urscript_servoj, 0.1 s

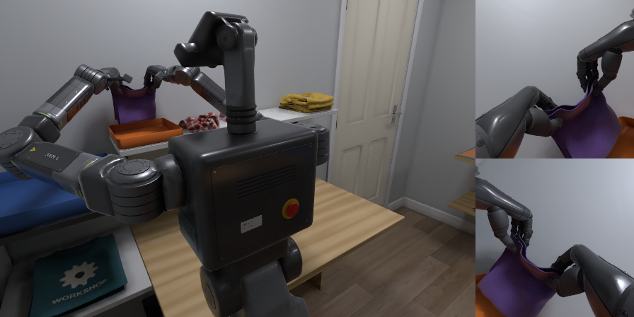R joints 85 9 -44 77 29 -57 30, 664 28 1402, 68 30 -67, 61 28 74, 2, tips 17 37 124, 21 54 126, 5 54 125, -13 47 122, -28 50 109. L joints 98 40 -68 84 57 -39 32, 664 139 1402, 68 -30 -67, -61 27 -74, 2, tips 17 -38 125, 21 -56 126, 4 -54 126, -12 -48 122, -27 -49 109. Torso joints 389. Base. Camera -474 283 1493, 81 -47 -35, -51 -86 -5
servoj([1.4920, 0.1559, -0.7693, 1.3407, 0.4989, -0.9865, 0.5262]) # right
rq_move(250) # right
set_thumb([0.017, 0.037, 0.124]) # right
set_index([0.021, 0.054, 0.126]) # right
set_middle([0.005, 0.054, 0.125]) # right
set_ring([-0.013, 0.047, 0.122]) # right
set_little([-0.028, 0.050, 0.109]) # right
servoj([1.7170, 0.6895, -1.1881, 1.4582, 0.9956, -0.6848, 0.5607]) # left
rq_move(250) # left
set_thumb([0.017, -0.038, 0.125]) # left
set_index([0.021, -0.056, 0.126]) # left
set_middle([0.004, -0.054, 0.126]) # left
set_ring([-0.012, -0.048, 0.122]) # left
set_little([-0.027, -0.049, 0.109]) # left
set_torso([0.389])
set_base([0.000, 0.000, 0.0000])

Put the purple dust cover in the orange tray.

servoj([1.4516, 0.1589, -0.7744, 1.3369, 0.4744, -0.9441, 0.5298]) # right
rq_move(255) # right
set_thumb([0.016, 0.047, 0.121]) # right
set_index([0.021, 0.048, 0.124]) # right
set_middle([0.005, 0.051, 0.124]) # right
set_ring([-0.013, 0.048, 0.122]) # right
servoj([1.6742, 0.6866, -1.1893, 1.4540, 0.9547, -0.6478, 0.5736]) # left
rq_move(255) # left
set_thumb([0.016, -0.048, 0.122]) # left
set_index([0.021, -0.048, 0.123]) # left
set_middle([0.004, -0.051, 0.124]) # left
set_ring([-0.012, -0.047, 0.122]) # left
set_base([0.000, 0.000, -0.0001])
